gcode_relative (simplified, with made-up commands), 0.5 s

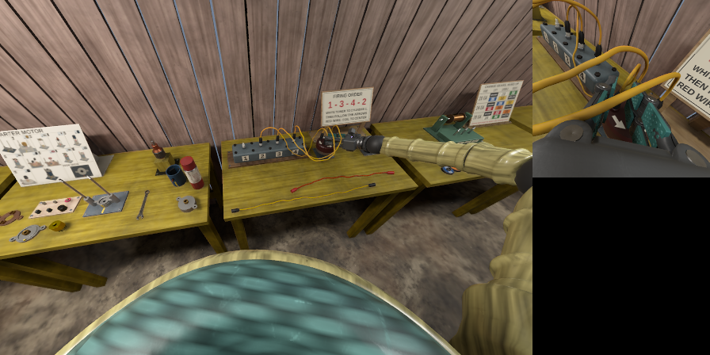R 955 -210 938, 51 79 -35, 84 -54 1, 25. Base. Camera 127 11 1548, 63 10 -77, 16 -99 0

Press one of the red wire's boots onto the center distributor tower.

G91 G1 X-36.7 Y-80.7 Z3.7 A-15.6 B4.1 C8.3 S24.7
